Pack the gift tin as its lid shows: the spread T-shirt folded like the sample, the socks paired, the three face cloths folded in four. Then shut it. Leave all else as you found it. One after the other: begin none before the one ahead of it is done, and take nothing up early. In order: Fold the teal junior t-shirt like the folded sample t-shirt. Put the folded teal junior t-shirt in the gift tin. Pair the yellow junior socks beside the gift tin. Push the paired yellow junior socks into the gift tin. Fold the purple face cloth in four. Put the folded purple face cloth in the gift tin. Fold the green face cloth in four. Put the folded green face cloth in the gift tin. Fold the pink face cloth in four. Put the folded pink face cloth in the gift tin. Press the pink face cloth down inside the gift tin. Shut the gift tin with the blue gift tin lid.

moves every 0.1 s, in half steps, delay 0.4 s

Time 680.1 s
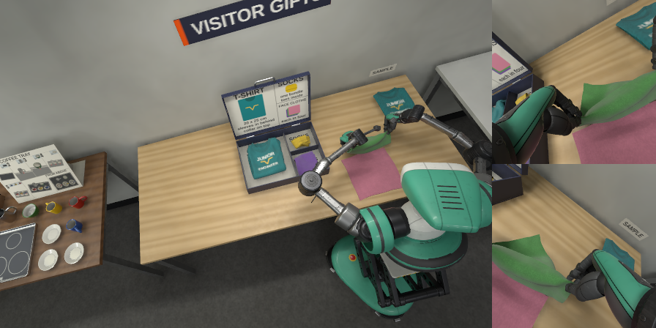C560 R634837472493597477467519592001t516534625i521551626m502548626r488547621l472549610e716810416 L587836453519597486533481408000t515460624i523448626m504447625r487453622l472451609e523783379

R507508504493506499500 L504508517494508498500
R506508505494506498500 L505508519494508498500
R506508505494508498500 L503508521494506498500
R506508505494508498500 L503508521493506499500
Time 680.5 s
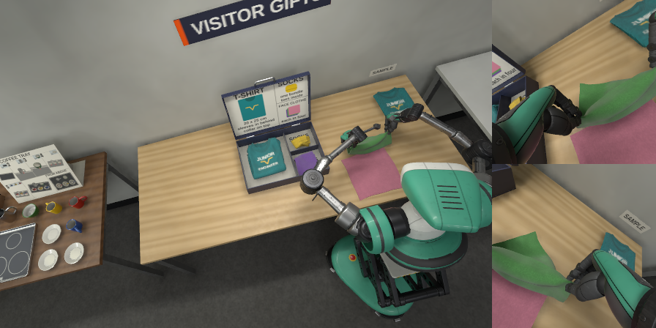C560 R636838472493596473472524593001t516534625i521551626m502548626r488547621l472549610e715810416 L588838455520596481528475407000t515460624i523448626m504448625r487453622l472451609e525784382

R506508505494508498500 L501508524494506498500
R506506505494506498500 L502506523494506498500
R506506505494504498500 L499506520496506499500
R503504503496504499500 L498504514
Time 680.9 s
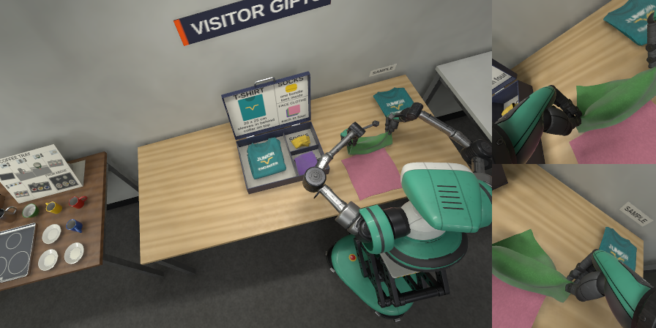C560 R637840473493595469477529593001t515534625i521551626m502548626r488547621l472549610e714810417 L589840460520595475523470407000t515460624i523448626m504448625r487453622l472451609e529785385

R502502501 L499504510498502499500
R500500500
hold
L500498500
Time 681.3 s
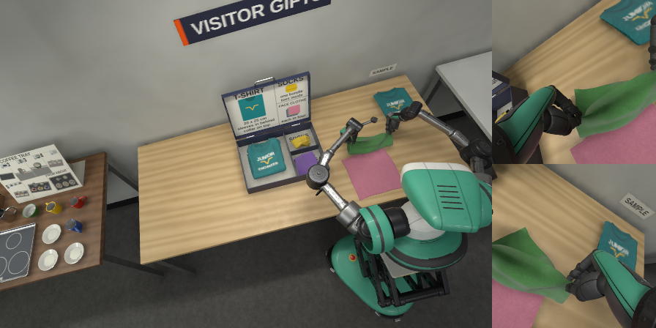C560 R638842474493593465482533592001t515534625i521551626m502548626r488547621l472549610e713810417 L589842464520593470518466408000t515460624i523448626m504448625r487453622l472451609e532787388

hold
hold
hold
hold
hold
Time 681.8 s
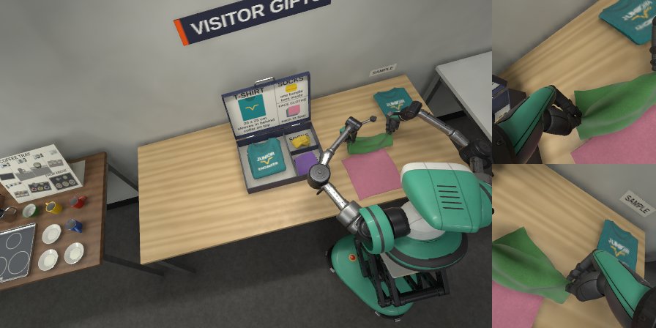C560 R638842474493593465482534593001t515534625i521551626m502548626r488547621l472549610e712810417 L589842465520593469517466408000t515460624i523448626m504448625r487453622l472451609e533787388

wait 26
R502502501497502500500 L500500503500502500500
R503504503 L502504507
R506506505498504499500 L504508514499504502500
R508510506498506499500 L507510516497506500500
R508512506498506499500 L506510518497506500500e521500512
R508512506497506500500 L506510518498506499500
R508510506499506502500 L506510518500506500500
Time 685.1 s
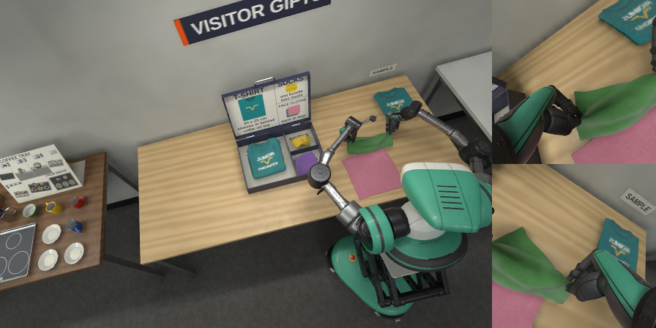C560 R639843475492593464484535592001t515534625i521551626m502548626r488547621l472549610e712810417 L589843466519593469516465408000t515460624i523448626m504448625r487453622l472451609e534788389

R508512506498506499500 L507512516498506499500
R508510506498506499500 L504510517498506499500
R505508504498506499500 L504510517500506500500
R506508502502506501500 L503510513502506501500
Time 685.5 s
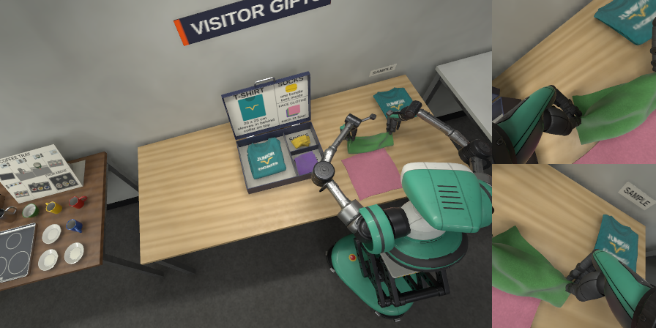C560 R640846476490592463488536592001t515534625i521551626m502548626r488547621l472549610e712811417 L591845470518592466511464408000t515460624i523448626m504448624r487453622l472451609e539789392

R504508501504506501500 L505508509504504501500
R504508501507504501500 L504506508507504501500
R504508501508504499500 L504506508508504499500
R504508501508504499500 L501508508508502499500
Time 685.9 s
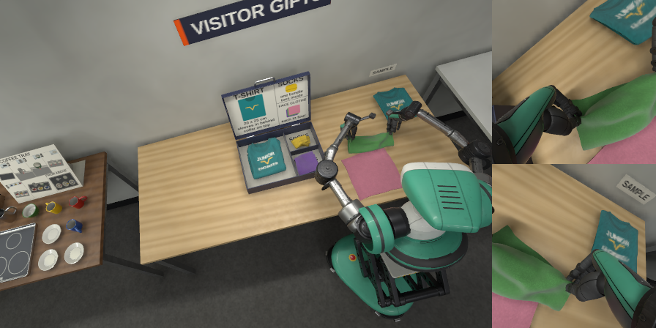C560 R642848478489592463492537593001t515534625i521551626m502549626r488547621l472549610e713812417 L592848474517592465507463407000t515460624i523448626m504448624r487453622l472451609e542790394

R504506501507504501500 L502508507507502501500
R503506500507502501500 L503506505509504502500
R503506500507502501500 L502504504509504502500
R501506498506504499500 L500504503507502501500
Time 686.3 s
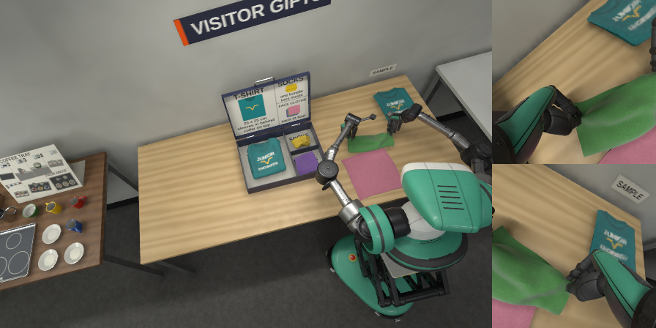C560 R643850478488594468495531595001t515534625i521551626m502549626r488547621l472549610e715813415 L592849476516594469505468405000t516460624i523448626m504448624r487453622l472451609e542792394

R500502500506504499500 L500504503506502499500
R500502500506502499500 L502504501504502498500
Re508494499 L500502500503502500500
R501500498 L500500500
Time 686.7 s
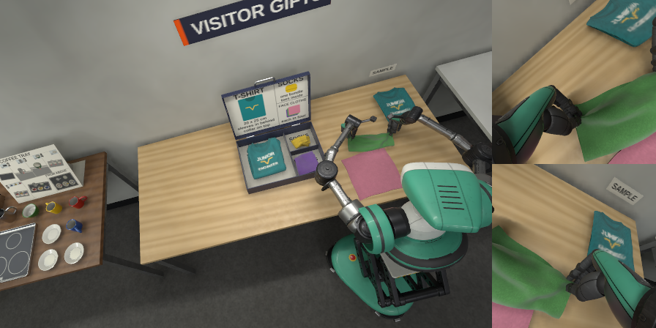C560 R643851478487595473497527596001t514534625i521551626m502549626r488547621l472549610e717814414 L592851477514596474503473404000t516460624i523448626m504448624r487453622l472451609e541792393

hold
hold
hold
hold
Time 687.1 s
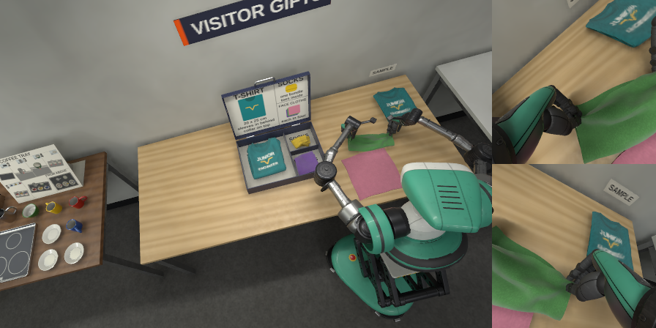C560 R643852478487596476498524597001t514534625i521551626m502549626r488547621l472549610e718813414 L593852477514596476501475403000t516460624i523448626m504448624r487453622l472451609e541793393

R500500500
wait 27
R500498500503500500500 L500498500503500500500
hold
R500498497504500501500 L500496497504500501500
R500496497506500499500 L500496497506500499500
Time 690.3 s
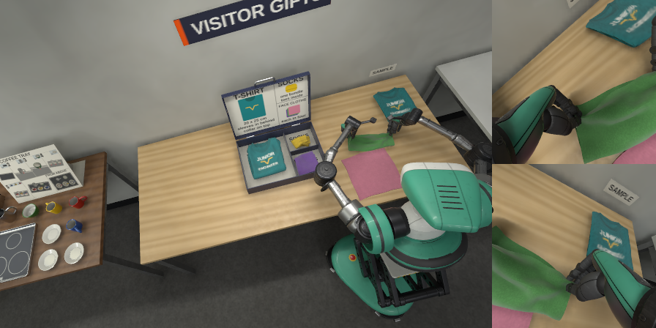C560 R643852478487596476498524597001t514534625i521551626m502549626r488547621l472549610e718813414 L593851477514596476502476403000t516460624i523448626m504448624r487453622l472451609e541793393

R501494498507500501500 L501494498507500501500
R500494500508500499500 L501496498507500501500e491490492
R500496500508500499500 L500496497508500499500
R498496499508500499500 L500494497508500499500
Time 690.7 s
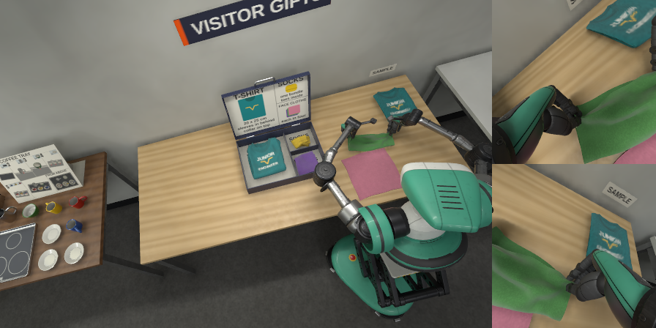C560 R643851478487597479498521598001t514534625i521551626m502549626r488547621l472549610e719813413 L593851477514597479502479402000t516460624i523448626m504448624r487453622l472451609e539793392

R500498497507500501500 L500496497507500501500
R501496498507500501500 L501496498507498501500
R500496500508500499500 L500498500507498501500
R498496499508500499500 L501498498508500499500
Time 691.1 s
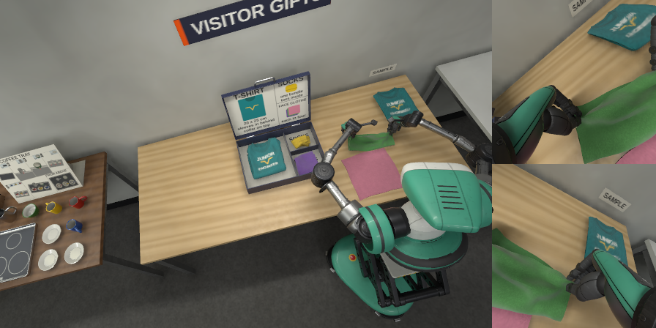C560 R643850479487598485498515599001t514534625i521551626m502549626r488547621l472549610e720813412 L593850477514598485502484401000t516460624i523448626m504448625r487453622l472451609e537791391

R500498497508500499500 L500498497508500499500
R501498498507500501500 L500498497507500501500
R501498498507500501500 L500498497507500501500
R500498500508500499500 L501498498507500501500
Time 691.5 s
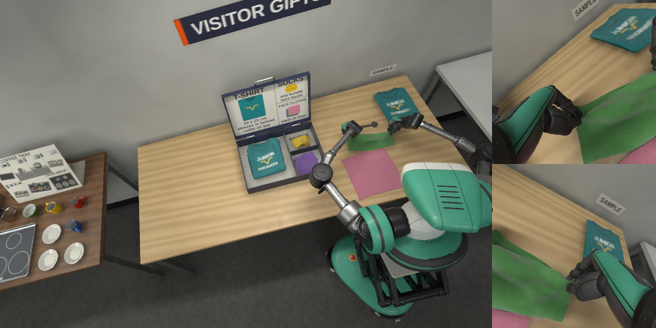C560 R643850479487599490498510600001t514535625i521551626m502549626r488547621l472549610e721813411 L593850477514599490502490401000t516460624i523448626m504448625r487453622l472451609e535791390

R498498499508500499500 L501498498507500501500
R500498497508500499500 L498498499507500501500
R501498498508500499500 L498498499508500499500
R501498498508500499500 L500498497508500499500
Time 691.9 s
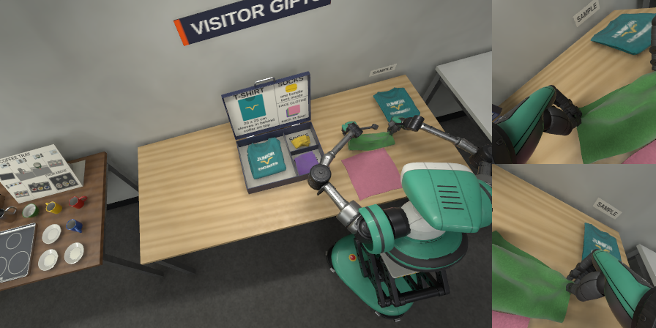C560 R643850479487599496498504600000t514535625i521551626m502549626r488547621l472549610e723813410 L593850477513599496502496400000t516460624i523448626m504448625r487453622l472451609e533791389

R500500497507500501500 L500498497509500502500
R500500497507500501500 L501498498509500502500
R500500500508500499500 L501498498508500499500
R500498500508500499500 L500500497508500499500
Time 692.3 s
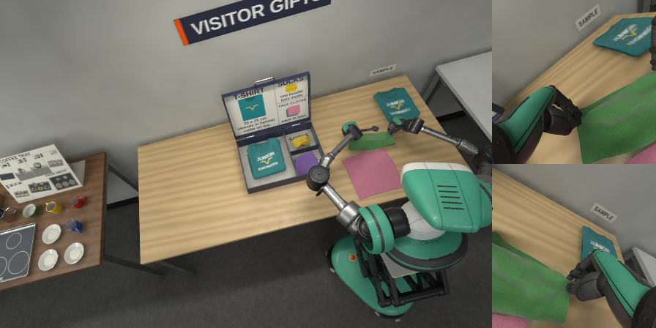C560 R643849479487599502497498600000t514535625i521551626m502550626r488547621l472549610e724814409 L593849477513599502502501400000t516460624i523448626m504448625r487453622l472451609e531791387

R500498497508500499500 L498500499507500501500
R500498497508500499500 L501500498507500501500
R501500498508500499500 L501498498507500501500
R501500498507500501500 L500498497507500501500
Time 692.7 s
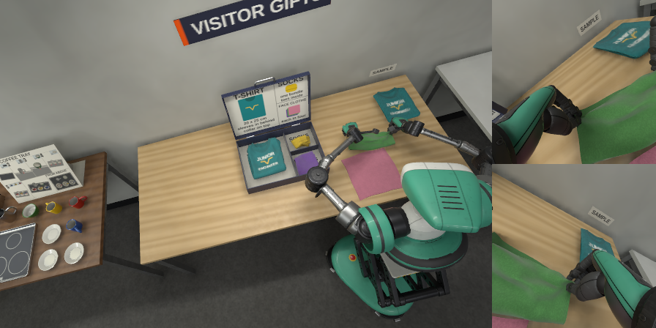C560 R643849479487599507497492600000t514535625i521552626m502550626r488547621l472549610e725814408 L593849477513599508502508400000t516460624i523448626m504448625r487453622l472451609e530792386

R501500498507500501500 L500500497508500499500
R498500499508500499500 L498500499508500499500e494498495
R498500499508500499500 L501500498507500501500
R500500497508500499500 L501500498507500501500
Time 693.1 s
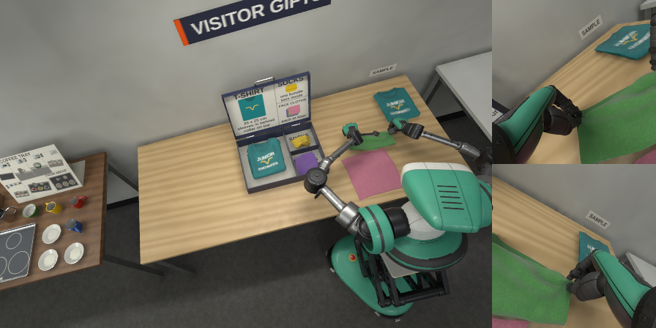C560 R643849479487598513497487599000t514535625i521552626m502550626r488547621l472549610e726815407 L593849477512598513502513401000t516460624i523448626m504448625r487453622l472451609e529793385

R501502496507500501500 L501504496508500499500
R499504494507500501500 L499504494508500499500
R499508494508500499500 L499506494507498501500
R499508494508500499500 L499508494507500501500
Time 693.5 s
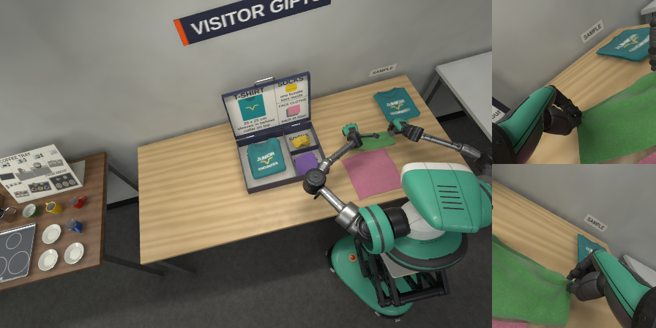C560 R643849479488597519497481598000t514536625i521552626m502550626r488547621l472549610e727815406 L593849477512598519502519402000t516460624i523448626m504448625r487453622l472451609e528793384

R501508493508500499500 L501508493508500499500
R501510493507500501500 L501508493508500499500
R501510496507500501500 L499508494507500501500i496521490m500507496
R501506496507500501500 L498508496507500501500
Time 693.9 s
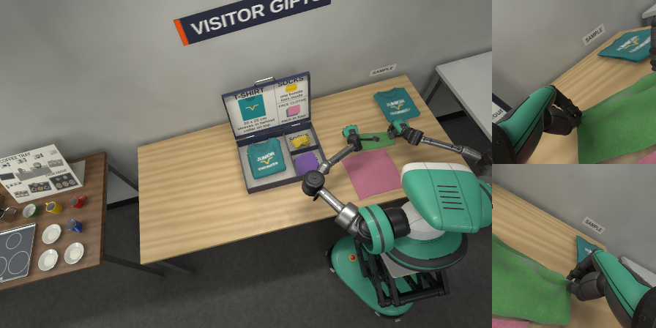C560 R643851478487596524497475597000t514536625i522552626m502550626r488547621l472549610e728816405 L593851476512596524502524403000t516460624i523448626m504448625r487453622l472451609e526795383

R498504496 L498506496
R500504497503500500500 L501504496503500500500
hold
hold
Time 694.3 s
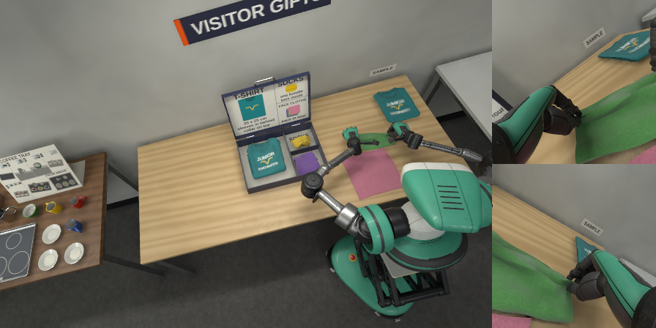C560 R643853477487595529497470595000t514536625i522552626m502550626r488547621l472549610e729817403 L592852475511595530502530405000t515459624i522447627m504447625r487453622l472451609e525797382

hold
R499498502t504530487i498483493m503491495r500502501l500502500 L500498503497500500500t504474487i498520491m501505497r500498500l500499500
R499498504497500500500t502515494i499498498m502501497r499510501l499507500 L501498506t502490495i499506497m501497499r499490501l499493501
R501496506t501496499i500510500m501514500r500516501l499517501 L501496506497500500500t501509500i500491500m500488501r500486500l499483501
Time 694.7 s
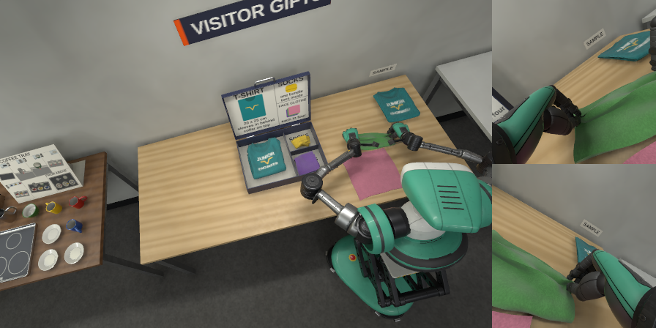C560 R643853477487594530497469595000t514536625i522552626m502550626r488547621l472549610e730818403 L593853475511594531502531405000t515459624i522447627m504447625r487453622l472451609e525798381

R501496506497500500500t501488500i501514499m501515499r500517501l499518500 L498496506497500500500t501516501i500487500m500486501r500485500l500480500
R499496504496500499500t500486500i501513498m502513498r501510499l501514499 L498496506496500499500t501518501i500484500m500487501r501491499l501487499
R499496507496500499500m501508499r500507499l501507499 L501498506496500499500t500511501i500491499m500494500r500491500l501494499
R499498507496500502500t500497500i500503500m500503500 L501498506497500500500t500503500i500498499
R501498506496500502500 L499496507497500500500m500501500
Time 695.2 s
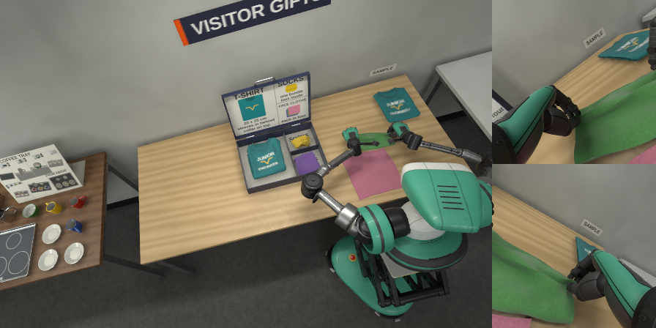C560 R643853477487595529497471596008t515536624i521559626m503559626r487559622l471560610e729817404 L593853476511595529502529404006t515462623i521442626m504440625r487442622l471439610e525797382

R501496506496500499500t500501500r500501500 L501496506494500501500
R501496506t500501500i500499500 L501496506
hold
R500500500499500502500
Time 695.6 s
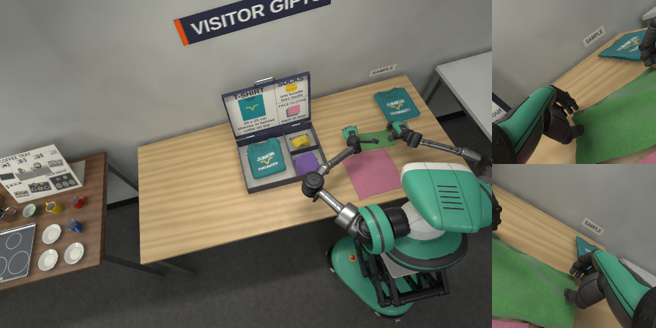C560 R643853479487596526497474596030t515524624i521569625m504569625r488568621l472570609e728817405 L592852477512596527502526404029t515476624i521431626m504431625r487431622l472430609e526796383

hold
hold
R500492503497498497500 L499494502497500500500t500503500i500497500m500497500r500497500l500497500
R499484507494496498500 L498486506494502501500t500508500i500492500m500491500r500492500l500491500
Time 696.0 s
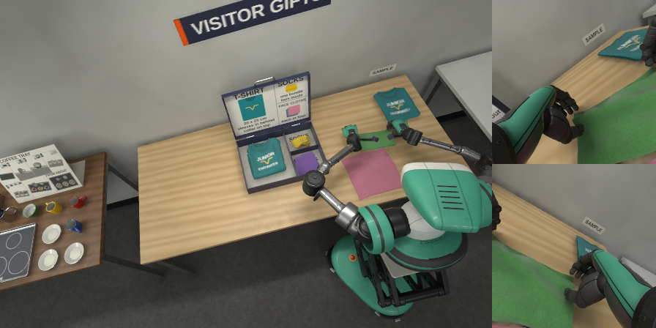C560 R643852480487596524497475597029t515525624i521568625m504569625r488569621l472570609e727817405 L592852478511596524502524403028t515475624i521432626m504432625r487431622l472430609e527796384

R499474510490494499500 L495476512493504502500t500508500i500492500e506474508
R501470511488492498500e494478513 L494472513492504504500r500495499
R502470510487490497500 L494474510492506504500
R505472507490488497500 L496476505493512502500
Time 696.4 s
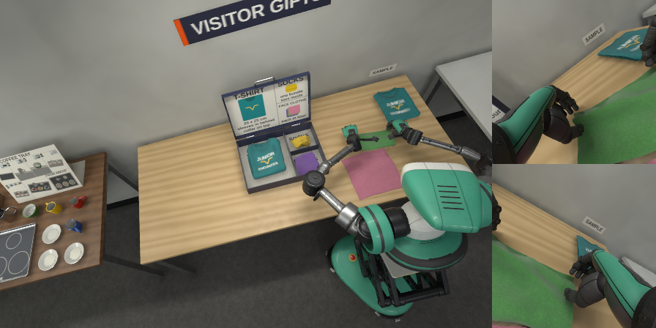C560 R643851480488597522496477597029t515525624i521568625m504569625r488569621l472570609e727816406 L592851478511597523502523403031t515476624i521430626m504430625r487429622l472428609e527795384

R507480498494488498500 L496480499495516503500
R509482495498488499500 L496478499497520503500
R511484493501488498500 L498482496499522502500
R513486490501488498500 L497482495500522503500
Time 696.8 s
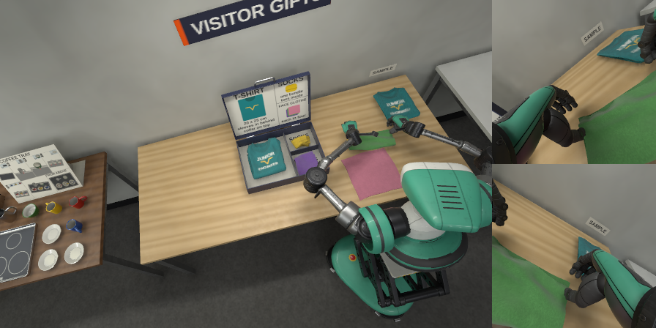C560 R643846482488598513490486598029t515525624i521568625m504569625r488569621l472570609e726812408 L591846480510598517498517402045t515483624i521423626m504423625r487423621l472421609e529789385

R514486486500488497500 L497482495499520504500
R514486483498486499500 L498484493497520503500
R516488484500486500500 L498486493497522503500
R517490483501488498500 L498488493499522502500
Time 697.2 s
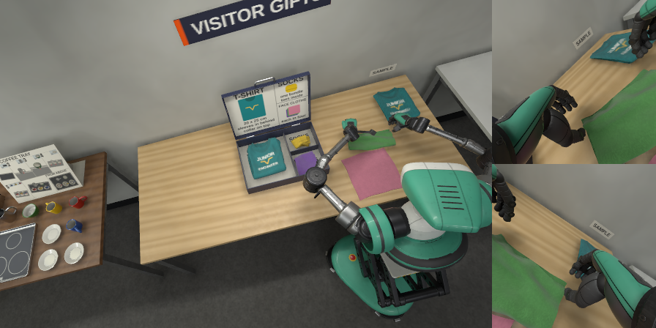C560 R645842481489599511481487597029t515525624i521568625m504569625r488569621l472570609e729810406 L591842480511599513483515403045t515483624i521423626m504423625r487422621l472421609e527788384

R517490483500488497500 L501490493499522502500
R518490481500488497500 L499490492497522503500
R517490480498488499500 L499490492499522504500
R515492482498488499500 L501492493500520503500
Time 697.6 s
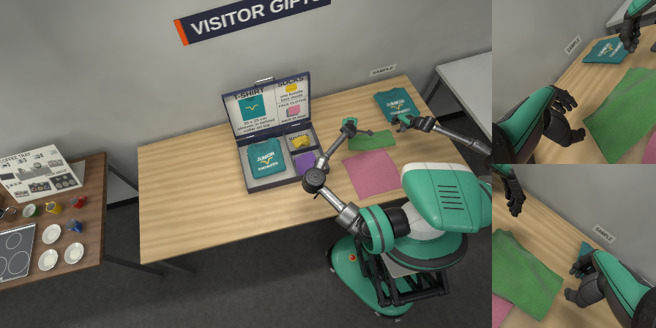C560 R648840478489599510471487595029t515525624i521568625m504569625r488569621l472570609e734808403 L590839479510599510467513406045t515483624i521423626m504423625r487422621l472421609e526787383

R516494484501488498500 L501494493497520503500
R516494484501488498500 L501496493497522503500
R514494486498488499500 L502498491499522502500
R513494487498490499500 L501498493500520503500
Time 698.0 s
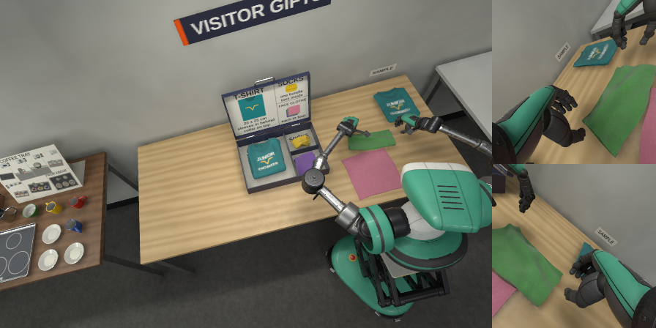C560 R652838474489599509463488592029t515525624i521568625m504569625r488569621l472570609e738806399 L590837477509599508452512413045t515483624i521423626m504423625r487422621l472421609e526788383

R513494487500494497500 L502498494499520504500e506500505
R513494487500494497500 L505500494499522504500
R513494487 L507500495500522503500
R512494489498496499500 L507500495499522502500
